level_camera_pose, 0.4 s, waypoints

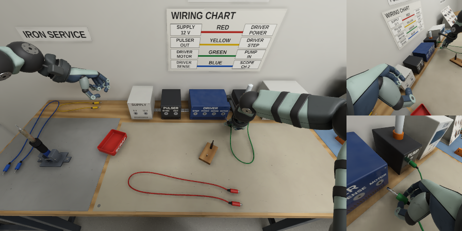R 260 537 465, -42 84 34, 90 36 23, 4, tips 15 27 90, 15 49 91, 5 38 53, -9 36 46. L -236 311 405, 40 90 -19, -43 1 -90, 12, tips 14 -22 91, 14 -56 92, 6 -37 63, -8 -34 56. Base. Head 0 45. Camera 569, 0 71 70, 100 0 0
R565634366458584534590536523004t500500500i500500500m500500500r500500500 L441578351540590481457501410012t500500500i500500500m500500500r500500500 B500500500 E500500

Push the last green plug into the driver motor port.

R564634368458584534590536523000t502507497i501493496r500499501 Lt500501500
